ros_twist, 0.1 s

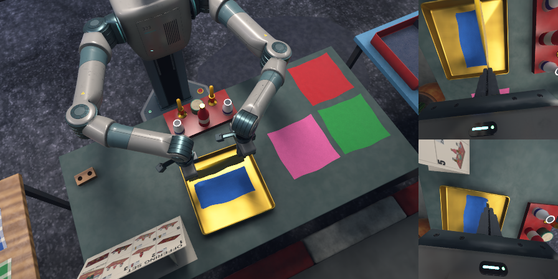R 707 -133 196, 0 0 -100, -100 6 0, 2. L 718 83 197, 0 0 -100, -100 5 0, 2. Base. Camera 1058 -155 1274, -38 13 -92, 41 91 -4

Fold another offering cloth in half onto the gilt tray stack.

right_twist: {linear: {x: 0.062, y: 0.002, z: -0.012}, angular: {x: 0.03, y: -0.27, z: 0.00}}
right_gripper: {position: 0.003}
left_twist: {linear: {x: 0.076, y: 0.002, z: -0.011}, angular: {x: 0.02, y: -0.28, z: 0.00}}
left_gripper: {position: 0.003}
cmd_vel: {linear: {x: 0.000, y: -0.003}, angular: {z: 0.00}}
